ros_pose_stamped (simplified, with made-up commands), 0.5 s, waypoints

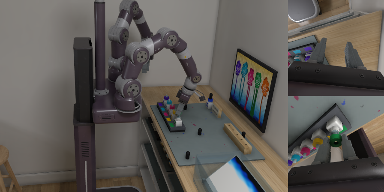R 361 -64 121, -24 13 -96, -47 -88 0, 29. L 256 387 204, 0 0 -100, 45 89 0, 46. Base. Camera -152 -1610 898, 18 90 -40, 98 -18 4
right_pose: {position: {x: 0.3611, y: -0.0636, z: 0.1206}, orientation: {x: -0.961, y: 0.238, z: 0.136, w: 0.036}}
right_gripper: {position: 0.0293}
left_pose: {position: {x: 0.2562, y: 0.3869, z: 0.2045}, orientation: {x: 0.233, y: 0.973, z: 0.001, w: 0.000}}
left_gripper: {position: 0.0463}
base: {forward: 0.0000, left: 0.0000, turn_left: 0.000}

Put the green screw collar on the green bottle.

right_pose: {position: {x: 0.3623, y: -0.0636, z: 0.0966}, orientation: {x: -0.961, y: 0.238, z: 0.135, w: 0.037}}
right_gripper: {position: 0.0194}
left_pose: {position: {x: 0.2563, y: 0.3870, z: 0.2044}, orientation: {x: 0.233, y: 0.973, z: 0.001, w: 0.000}}
base: {forward: 0.0000, left: 0.0001, turn_left: 0.000}
